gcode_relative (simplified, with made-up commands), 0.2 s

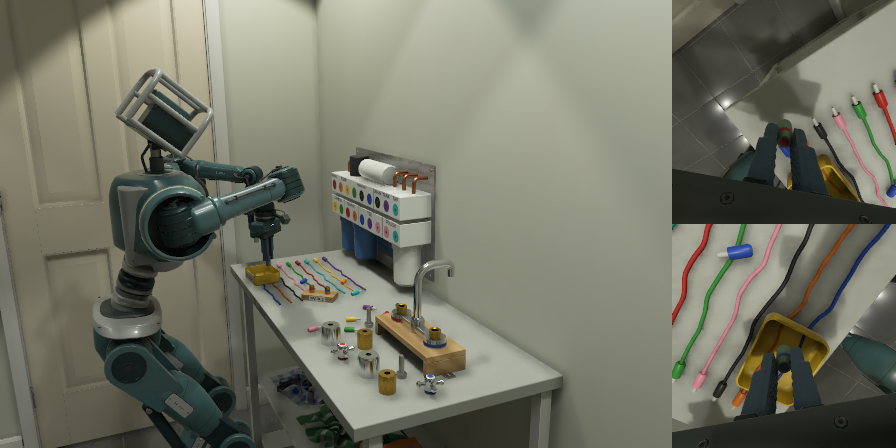R 355 146 887, 1 -1 -100, -70 -71 0, 14. L 366 348 913, 0 -1 -100, 71 -71 0, 14. Base. Camera -94 -1651 1444, 35 91 -24, 93 -36 -3

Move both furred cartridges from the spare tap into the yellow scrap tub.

T1 G91 G1 X-1.4 Y8.4 Z-3.9 A0.0 B0.0 C0.0 S0.0
T2 G91 G1 X0.1 Y7.3 Z-1.0 A0.0 B0.0 C0.0 S0.0
